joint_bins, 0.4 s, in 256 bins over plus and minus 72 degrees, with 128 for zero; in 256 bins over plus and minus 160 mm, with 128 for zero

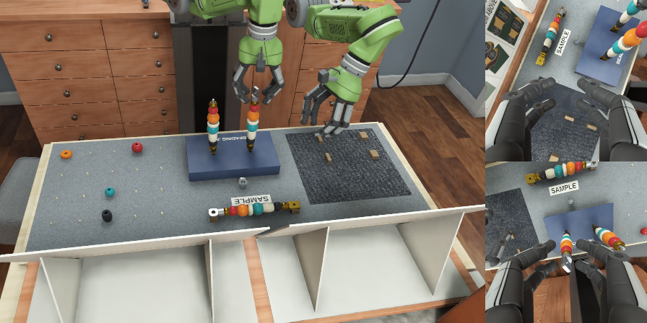R joints -28 19 64 35 76 -165 -156, 534 48 237, 0 0 -100, -17 -98 0, 29, tips 18 -22 146, 18 22 146, -18 22 146, -18 -22 146. L joints 11 6 63 45 77 -136 69, 593 188 179, 15 -40 -90, -94 -34 0, 31, tips 18 23 147, 18 -23 147, -18 -24 146, -18 24 147. Torso joints 811. Base. Camera 1249 -132 757, -69 16 -71, 16 99 6

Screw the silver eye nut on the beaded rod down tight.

128 129 129 126 127 128 129 42 128 131 128 128 125 128 128 125 128 128 132 128 128 128 128 128 128 128 128 63 128 128 128 128 128 128 128 128 128 128 128 128 128 128 128 128
